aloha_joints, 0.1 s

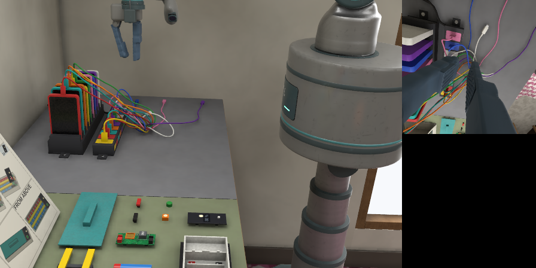R joints 18 46 93 7 44 -107, 597 -157 201, -2 10 -100, -100 9 3, 17. Torso joints 325. Base. Camera 444 1160 539, -4 -91 -40, -100 2 4
[0.308, 0.801, 1.619, 0.126, 0.770, -1.875, 0.19, 0.325, 0.000, 0.000, 0.000]

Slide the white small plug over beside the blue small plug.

[0.340, 0.810, 1.715, 0.070, 0.647, -1.827, 0.19, 0.325, 0.000, 0.000, 0.000]
